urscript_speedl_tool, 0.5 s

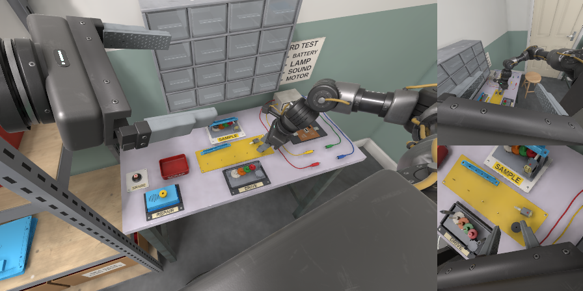R 165 612 489, -39 91 16, 39 1 92, 42. L -44 135 207, 79 30 54, 47 27 -84, 110. Camera 661, 0 78 62, 100 0 0

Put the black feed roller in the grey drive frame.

speedl(in_tool([-0.004, 0.016, 0.004, -0.03, 0.00, 0.08]), a=5) # right
rq_move(157) # right
speedl(in_tool([0.000, 0.000, 0.000, 0.00, 0.00, 0.00]), a=5) # left
rq_move(0) # left
